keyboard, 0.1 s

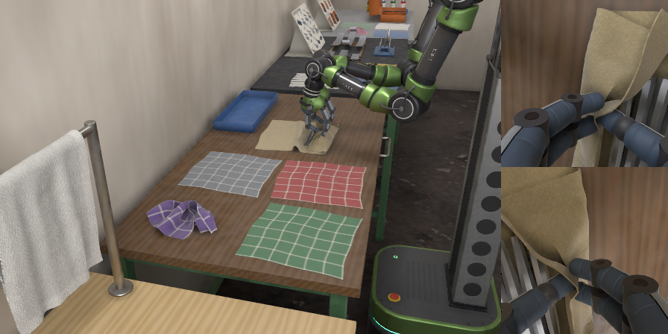R 285 689 1755, 41 90 -13, 87 -43 -26, 0, tips 0 -16 143, 12 -4 144, -12 -5 144. L 255 689 1659, 41 90 -13, -86 43 26, 0, tips 0 18 142, 12 8 143, -12 6 143. Base. Camera 1585, -1 45 89, 100 3 0

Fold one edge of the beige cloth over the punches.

R> a9 f2 w3 k1 l3 L> a8 f2 w2 k1 l3
